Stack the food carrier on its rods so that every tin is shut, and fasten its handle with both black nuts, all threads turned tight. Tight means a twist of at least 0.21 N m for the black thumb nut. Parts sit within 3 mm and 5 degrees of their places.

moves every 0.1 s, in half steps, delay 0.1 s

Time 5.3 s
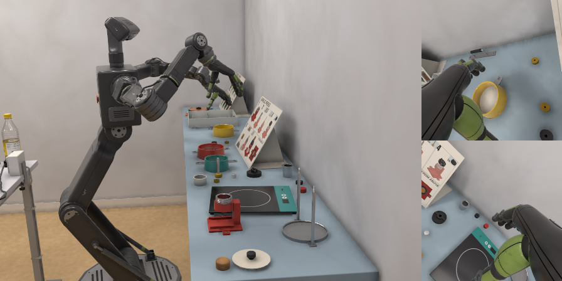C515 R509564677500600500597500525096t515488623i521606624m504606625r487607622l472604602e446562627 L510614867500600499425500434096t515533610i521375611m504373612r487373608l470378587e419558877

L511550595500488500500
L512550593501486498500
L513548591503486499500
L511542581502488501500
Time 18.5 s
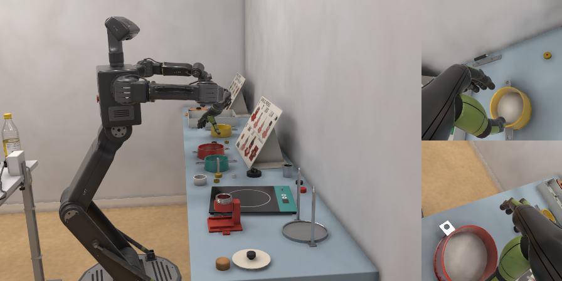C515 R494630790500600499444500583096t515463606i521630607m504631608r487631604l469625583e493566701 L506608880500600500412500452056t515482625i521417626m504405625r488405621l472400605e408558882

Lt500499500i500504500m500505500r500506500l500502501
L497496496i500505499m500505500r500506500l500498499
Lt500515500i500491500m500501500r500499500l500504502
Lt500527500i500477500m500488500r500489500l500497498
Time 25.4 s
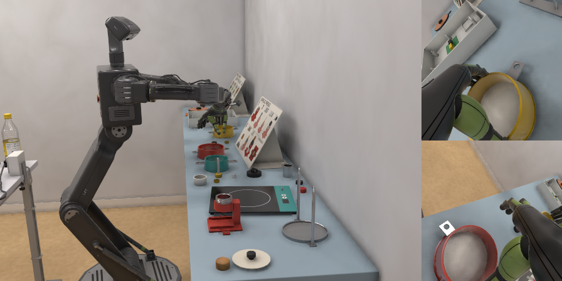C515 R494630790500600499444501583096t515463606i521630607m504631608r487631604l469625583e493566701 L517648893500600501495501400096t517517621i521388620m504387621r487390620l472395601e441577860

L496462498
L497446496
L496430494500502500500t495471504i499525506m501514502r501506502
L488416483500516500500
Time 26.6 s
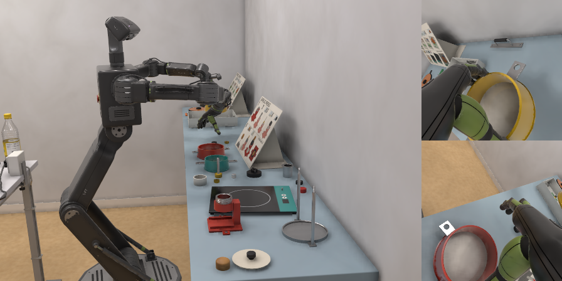C515 R494630790500600499444500583096t515463606i521630607m504631608r487631604l469625583e493566701 L504604875500600501430501429096t515516621i522388620m505387621r488390620l472395601e411555881

L464414446500560500500t498472504i498525506r501508502
L465414445500560500500
L465418445499560502500
L466420447499558502500e477478502
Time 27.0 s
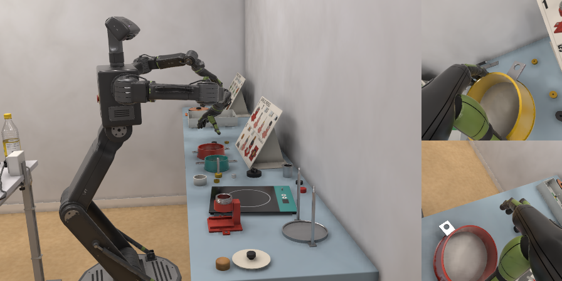C515 R494630790500600499444501583096t515463606i521630607m504631608r487631604l469625583e493566701 L496586864500600501406501467096t515516621i522388620m505387621r488390620l472395601e401552883

L467422450499554502500
L473434460497546501500
L479450470497536501500t498473504
L489472481500518500500
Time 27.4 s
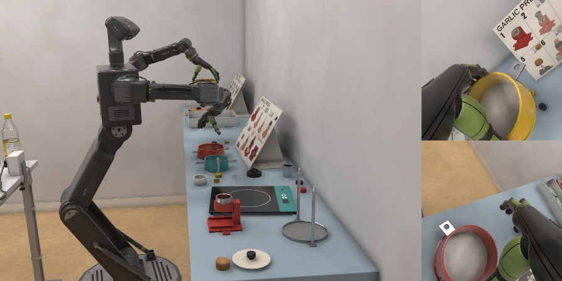C515 R494630790500600499444501583096t515463606i521630607m504631608r487631604l469625583e493566701 L490572855500600501400500504096t515516621i522388620m505387621r488390620l472395601e399549883

L496488491500506500500
hold
hold
R498518495
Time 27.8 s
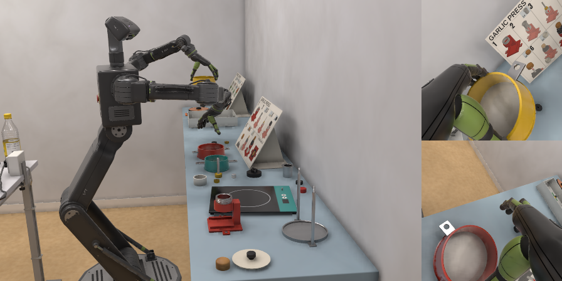C515 R494630790500600499444501583096t515463606i521630607m504631608r487631604l469625583e493566701 L489570853500600500400500509096t515516621i522388620m505387621r488390620l472395601e399548883

R499538493
R502548492 Lt498474504i497526506
R502550492
R499550493
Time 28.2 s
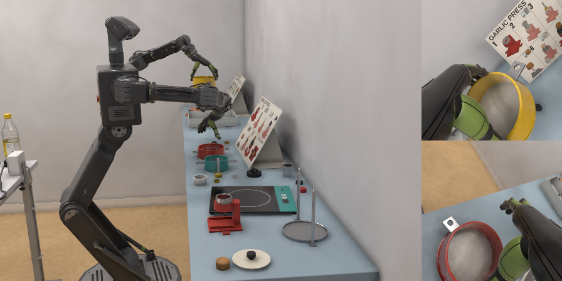C515 R494637790500600499444500583096t515463606i521630607m504631608r487631604l469625583e493570701 L489570853500600500400500509096t515517621i521388620m504387621r488390620l472395601e399548883

R497544496e496524509
R498536499e496520509
R498528499t500504504i500495505m500495505r500495505l501496505e496520509
R499518497t500505505e497512505
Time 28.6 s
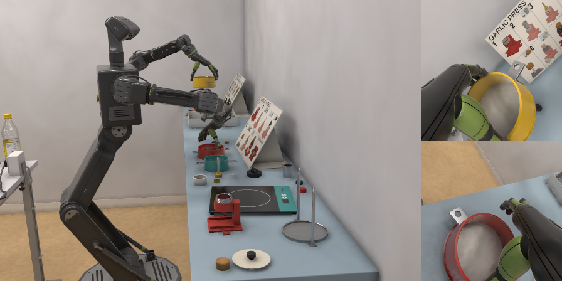C515 R494648789500600499444500583096t515463606i521630607m504631608r487631604l469625583e492577703 L489570853500600500400500509096t516517621i521388620m504387621r488390620l472395601e399549883

R499508497i500494505m500494505r500495504 Lt497475504m501513503
Rt500503503m500496503r500496503l501498503
Rt500503502l501498502
Rt500503501i500496503m500498501r500493506l502493506
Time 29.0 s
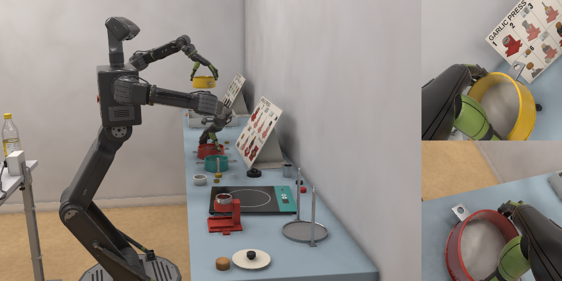C515 R494650789500600499444500583096t515469612i521623613m504624614r487624610l470621589e491578703 L489570853500600500400500509096t516517621i521388620m504387621r488390620l472395601e399549883

Rt500500499i500494504m500495504r500496503l501496504
Rt500503502i500494504m500495504r500495504l500495505
Ri500499500m500494504r500494504l499495504 Lt496476504r502508502
Ri500501499
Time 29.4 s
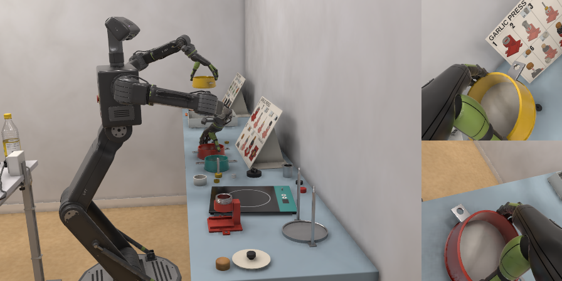C515 R494650789500600500444500583096t515471612i521619616m504620618r488619614l472614596e491578703 L489570853500600500400500509096t516517621i521388620m504387621r488390620l472395601e399549883

Rt500505503i500494503m500496501r500496502l500499501
Rt500518508i500487506m500492502r500495502
Rt501531511i499480507m500488502r500493502
Rm500487503
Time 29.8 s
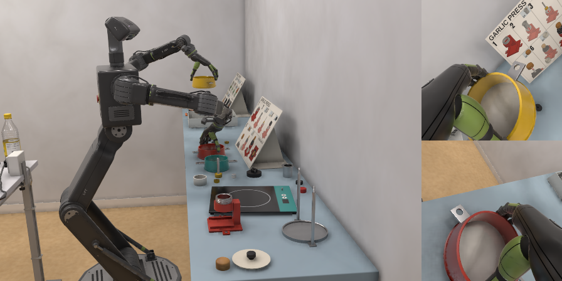C515 R494650789500600500444500583096t516475616i521617617m504618619r487615617l471610598e491578703 L489570853500600500400500509096t516517621i521388621m504387622r488391620l472395601e399549883

Rt500534509i499477508m501483505l500496503
Rt500535508
Rt499535508m501484504
Rt498534508r501494502
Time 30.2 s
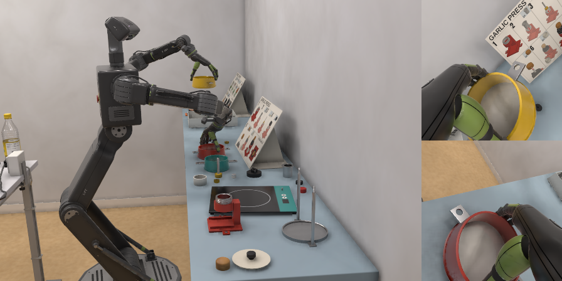C515 R495649789500600500443500582096t517476617i521616618m504617620r487614617l472607601e491578703 L489570853500600500400500509096t516517621i521388621m504387622r488391620l472395601e399549883

hold
R497500496t497532508
R497498496
R497496496
R497492496t496532508i500477507r501493502
R499480497
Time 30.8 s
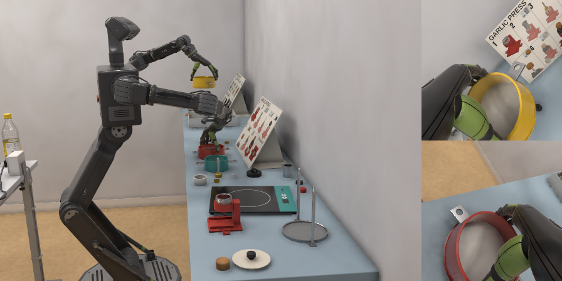C515 R494649789500600500444500583096t516476617i521616618m503617620r487614617l472606601e492577703 L489570853500600500400500509096t516517621i521388621m504387622r488391620l472395601e399549883

R498464499
R498448499
R501434498502502501500
R516420499502516501500e506452487
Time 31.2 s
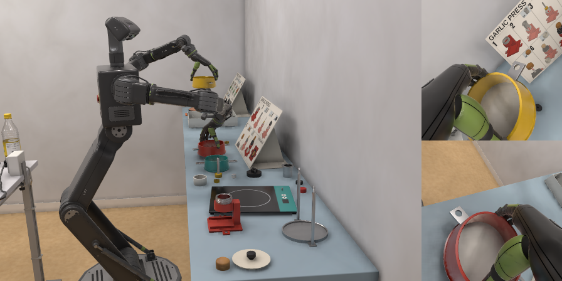C515 R495641789500600500444500583096t515476617i522616619m504617620r488614617l472606601e492572701 L489570853500600500400500509096t516517621i521388621m504387622r488391620l472395601e399549883

R538412499500532500500t496531507m501484503e505440485
R554414500500546500500e504438484
R563418500500554500500
R567418500501558498500
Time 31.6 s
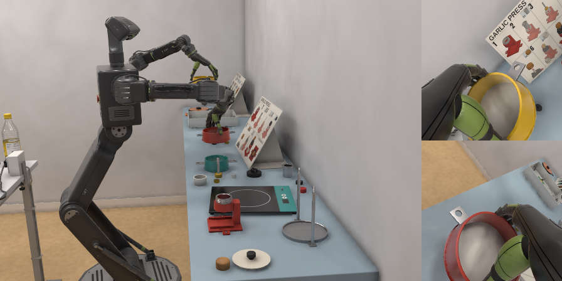C515 R504623790500600500468500595096t515476617i522616619m504617620r488614617l472606601e493559697 L489570853500600500400500509096t516517621i521388621m504387622r488391620l472395601e399548883

R569418501501558498500
R569418501503558499500t496530507i498477506r501492503e491430504 Li498527506m502513502r502509502
R567418500502558501500e489434513
R569416501500558500500e485434521
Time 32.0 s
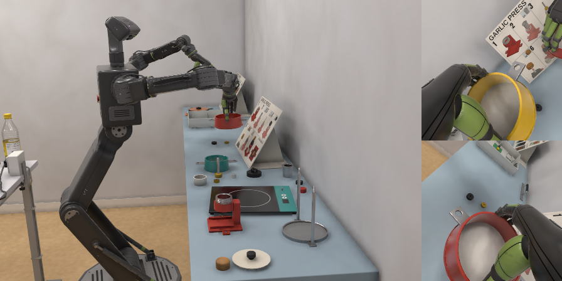C515 R518609790500600500506500600096t515476617i522616619m504617620r488614617l472606601e492548696 L489570853500600500400500509096t516517620i521389621m504387622r488391620l472395601e399549883

R566418502501558498500m501483504r501491503
R566418502501558498500
R567420500500558500500
R565422499498556499500t496529507r501490503
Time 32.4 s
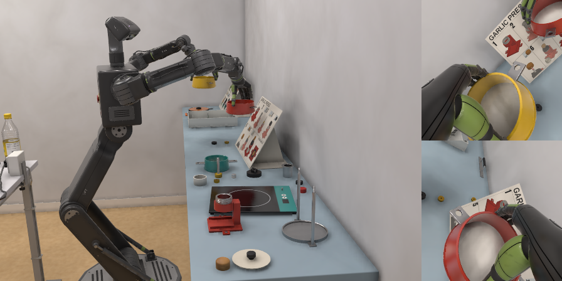C515 R535589791500600500554500584096t515476617i521615618m504617620r488614617l472606601e487532704 L489570853500600500400500509096t516518620i521389621m505388622r488391620l472395601e399549883

R560424501499552497500
R549438500501544498500e482480558
R535456497500532500500e486490551
R517474497500518500500
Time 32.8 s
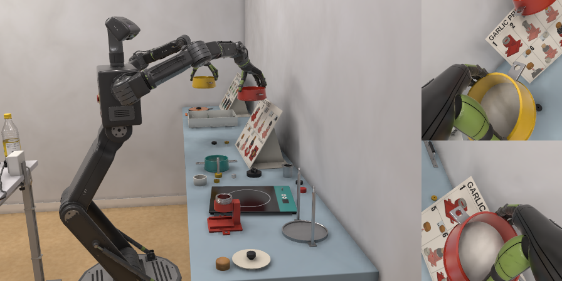C515 R547577792500600500578500562096t515476617i521615618m504617620r488614618l472606601e484527713 L489570853500600500400500509096t516518620i521389621m505388622r488391620l472395601e399549883

R504490497
Rt496528507
hold
hold
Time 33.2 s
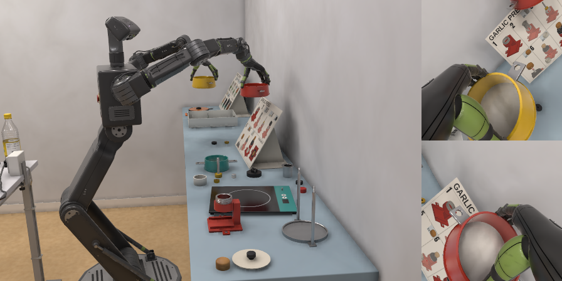C515 R550574792500600499583500555096t515476617i521615618m504617620r488614618l472606601e483527716 L489570853500600500400500509096t516518620i521389621m505388622r488391620l472395601e399548883

hold
R496496496
hold
Rt496527507m502483503r501489504
hold
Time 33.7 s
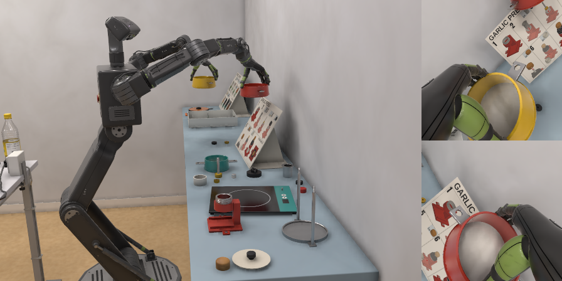C515 R549574792500600499583500556096t515476617i521615619m504617620r488614618l472606601e483527716 L489570853500600500400500509096t516518620i521389621m505388622r488391620l472395601e399549883

hold
Rt496526507r501488504 B500499500
B499494499
B499488498
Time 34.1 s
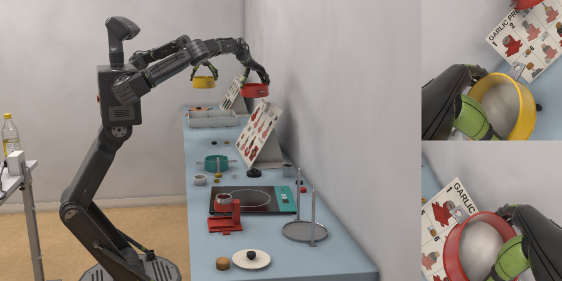C515 R549574792500600499583500556096t515476617i521615619m504617620r488614618l472606601e483527716 L489570853500600500400500509096t516518620i521389621m505388622r488391620l472395601e399549883

R496496489501500498500 B498482497
B498476496
Rm501484503r501487504 B497470496
B497464495
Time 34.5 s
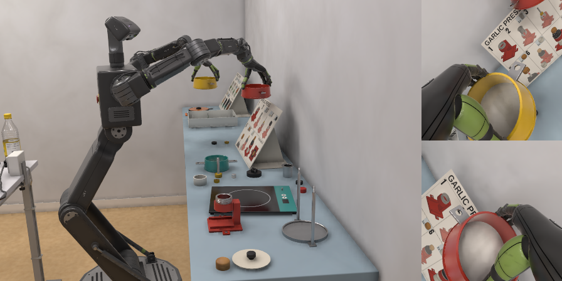C515 R551574783501600499584500555096t515476617i521615619m504617620r488613619l472606601e484526707 L491570845500600500401500510096t516518620i521389621m505388622r488391620l472395601e401548875

B496459494
B495455493
R496496498 Lm501512502r502510503 B495449492
B495446492
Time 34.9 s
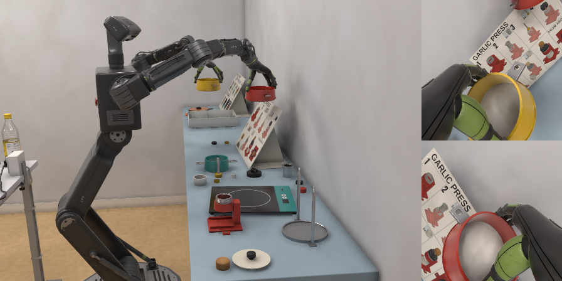C515 R554574763501600499584500553096t516475617i521615619m504616620r488613619l472606601e486526688 L496570826500600500401500512096t516518620i521389621m505388622r488391620l472395601e406548857

B494441491
B494438490
B493435490
B493433490
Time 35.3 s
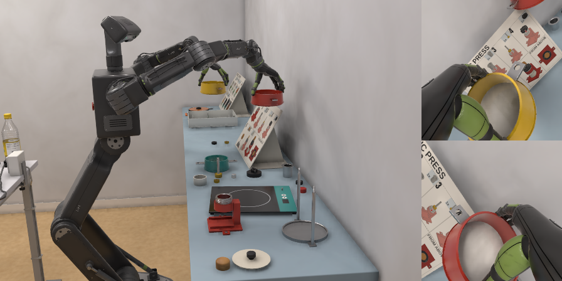C515 R559574733501600499586500551096t516475617i521615619m504616621r488613619l472606601e488526660 L501570798500600500401500515096t516518620i521389621m505388622r488391621l472395601e413548832

B493431490
B493429490
B493428489
B492428489
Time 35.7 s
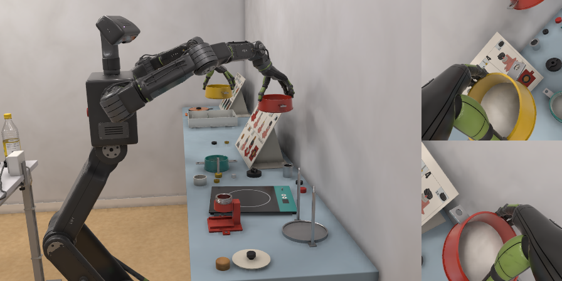C515 R562574698501600499587500549096t516475617i521615619m504616621r488613619l472606601e490526628 L507570764500600500402500518096t516518620i521389621m505388622r488391621l472395601e420548801

B492429489
B493429489
B493431489
B493432490
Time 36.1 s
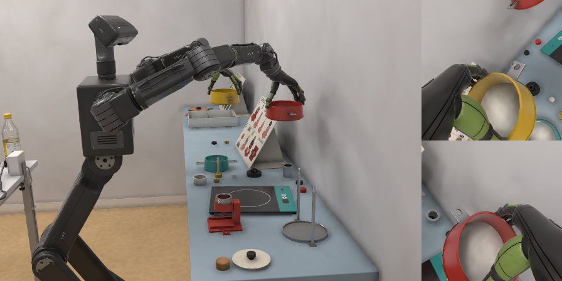C515 R565574660501600499589500545096t516475617i521615619m504616621r488613619l472606601e491526593 L512570728500600500402500521096t516518620i521389621m505388622r488391621l472395601e426549769

Rt495526507i498477507r502486504 B493434490
B494437491
B494441491
B495445492
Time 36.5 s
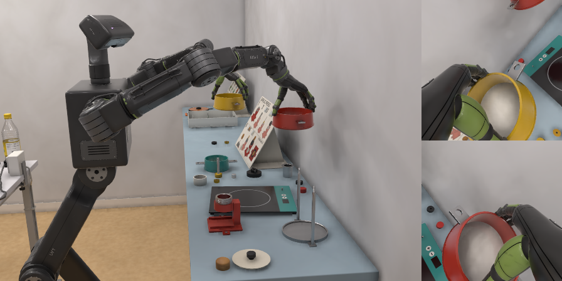C515 R567574626501600499590500543096t516475617i521615619m504616621r488613619l472606601e490526561 L516570696500600500403500524096t516518620i521389621m505388622r488391621l472395601e431549739

B495448492
B495453493
B496458494
B497464494
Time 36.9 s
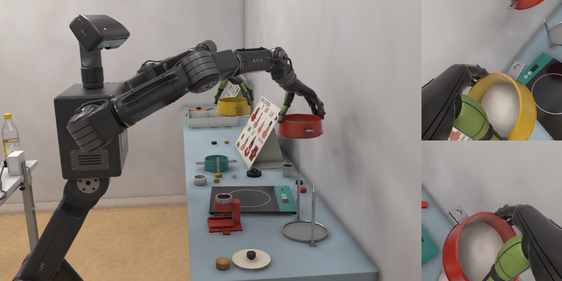C515 R567574599501600499591500541096t516475617i521615619m504616621r488613619l472606601e489526536 L519570670500600500403500526096t516518620i521389621m505388622r488391621l472395601e434549715

B497469495
Lt497475504i497528505 B497475496
B498481497
B499487498
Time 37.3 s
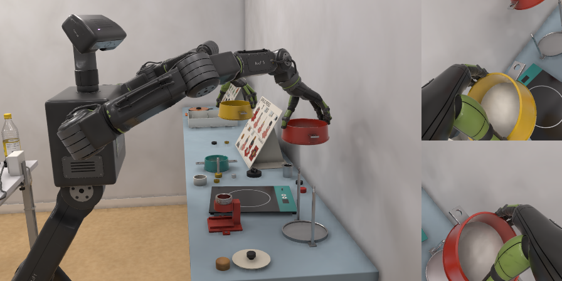C515 R567574581501600500592500539096t516475617i521615619m504616621r488613619l472606601e488526519 L520570653500600500404500528096t516518620i521389621m505388622r488391621l472395601e437549699

B499493499
hold
hold
hold
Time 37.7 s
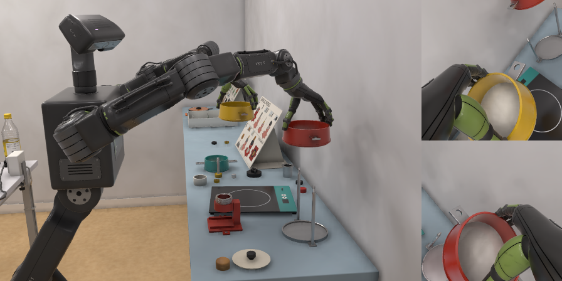C515 R567574578501600499592500539096t516475617i521615619m504616621r488613619l472606601e488526517 L520570650500600500404500528096t516518620i521389621m505388622r488392621l472395601e437549697

hold
hold
hold
hold
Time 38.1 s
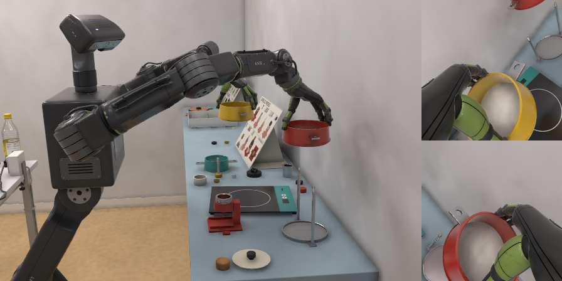C515 R567574579501600499592500539096t516475617i521615619m504616621r488613619l472606601e488526517 L520570651500600500404500528096t516518620i521389621m505388622r488391621l472395601e437549697

hold
hold
hold
R496520494
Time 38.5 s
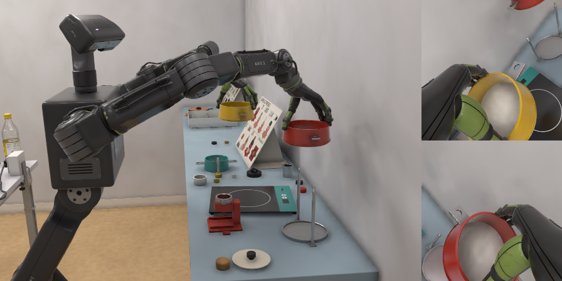C515 R567574579501600499592500539096t516475617i521615619m504616621r488613619l472606601e488526517 L520570651500600500404500528096t516518620i521389621m505388622r488391621l472395601e437549697

R496548491
R496572491
R497582492e517540488
R496574494500502500500e515540492
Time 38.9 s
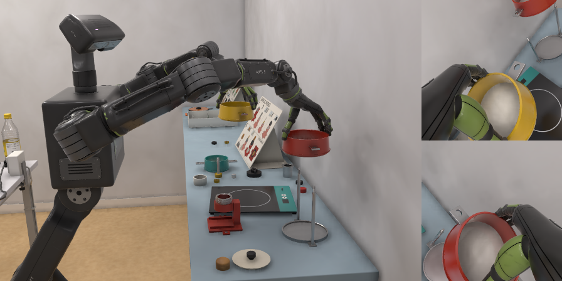C515 R567584578501600499592500539096t516475617i521615619m504616621r488613619l472606601e489529515 L520570651500600500404500528096t516518620i521389621m505388622r488391621l472395601e437548697

R494556495e513534496
R494528495
hold
Rm501483503r502485504
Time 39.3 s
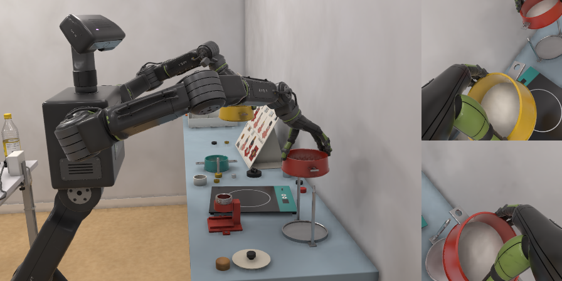C515 R567597577500600499592500538096t516475617i521615619m504616621r488613619l472606601e492536512 L520570651500600500404500528096t516518620i521389621m505388622r488391621l472395601e437549697

hold
hold
hold
R502510505
R506526510
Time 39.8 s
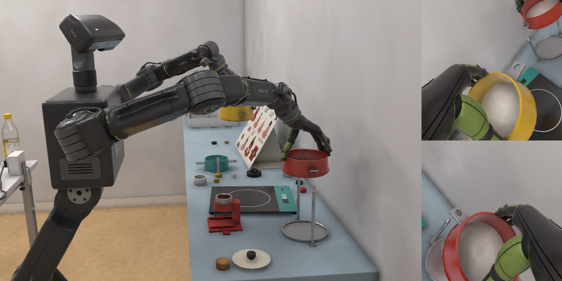C515 R567597577501600499592500538096t516475617i521615619m504616621r488613619l472606601e492536512 L520570651500600500404500528096t516518620i521389621m505388622r488391621l472395601e437548697

R505538507
R501542503
R498542499e510538503
R497534496
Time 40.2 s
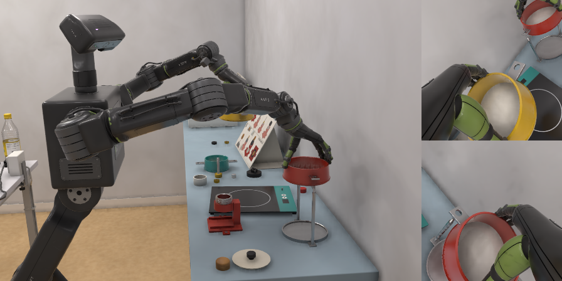C515 R568606579501600499592500538096t516475617i521615619m504616621r488613619l472606601e494543515 L520570651500600500404500528096t516518620i521389621m505388622r488391621l472395601e437548697

R496528496
R495520497 Lt495475504r502509502
R496510498
hold
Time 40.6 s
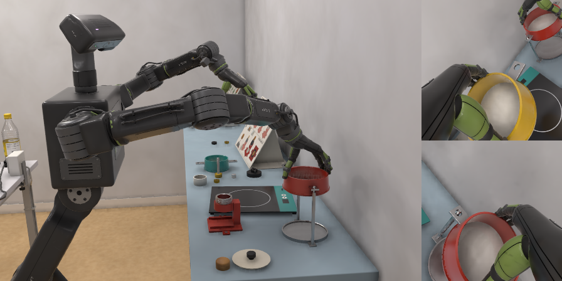C515 R568612579500600499592500538096t516475617i521615619m504616621r488613619l472606601e495546514 L520570651500600500404500528096t516518620i521389621m505388622r488391621l472395601e437548697

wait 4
R497494496
hold
hold
hold
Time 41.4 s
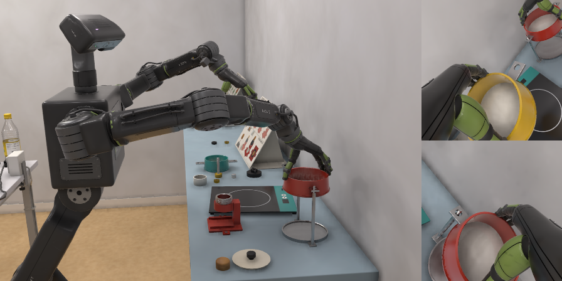C515 R568613579501600499592500538096t516475617i521615619m504616621r488613619l472606601e495546514 L520570651500600500404500528096t515518620i521389621m505388622r488391621l472395601e437548697

R496498498t494526507r502484504
R498502499500502500500
R496506498
R497506496
R497502496
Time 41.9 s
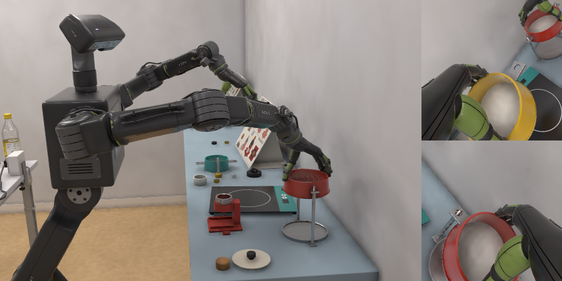C515 R568614579500600499593500537096t516475617i521614619m504616621r488612619l472606601e495547515 L520570651500600500404500528096t515518620i521389621m505388622r488391621l472395601e437548697

hold
hold
R496490498 Lt496475504i498529505
R496484498
R496484498
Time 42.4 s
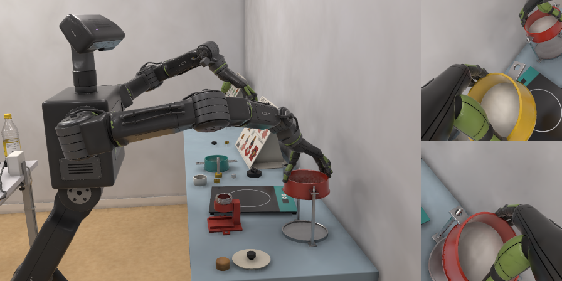C515 R569614579500600499593500537096t516475617i521614619m504616621r488612619l472606601e495547515 L520570651500600500404500528096t515518620i521389621m505388622r488391621l472395601e437548697

hold
hold
hold
R497502496501500498500
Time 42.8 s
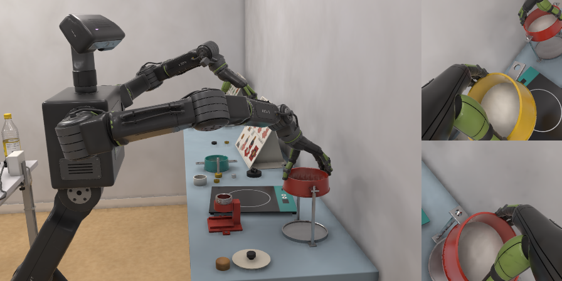C515 R568613579500600499593500537096t516475617i521614619m504616621r488612619l472606601e495547515 L520570651500600500404500528096t515518620i521389621m505388622r488391621l472395601e437548697

R497506496
R497506496
R496504498
hold
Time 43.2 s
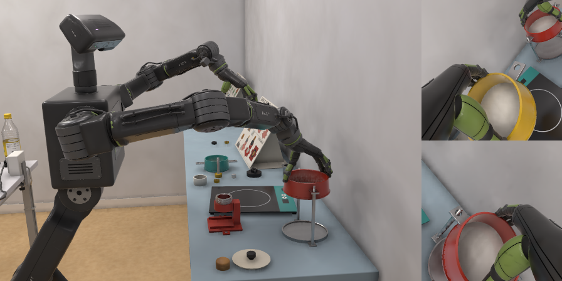C515 R569615579501600499593499537096t516475617i521614619m504616621r488612619l472606601e495547515 L520570651500600500404500528096t515518620i521389621m505388622r488391621l472395601e437548697

R496498498
hold
hold
R496516496
R496538496
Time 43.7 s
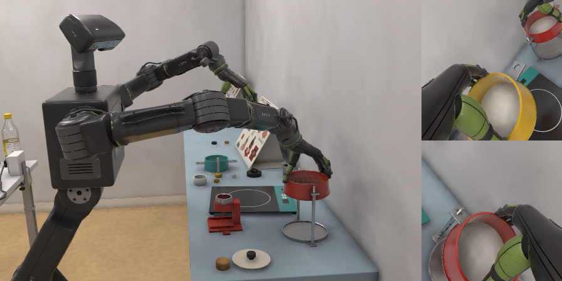C515 R569616579501600499593499537096t516475617i521614619m504616621r488612619l472606601e495548515 L520570651500600500404500528096t515518620i521389621m505388622r488391621l472395601e437548697

R497554496
R498560499e506554510
R495568497e503552508
R496566496
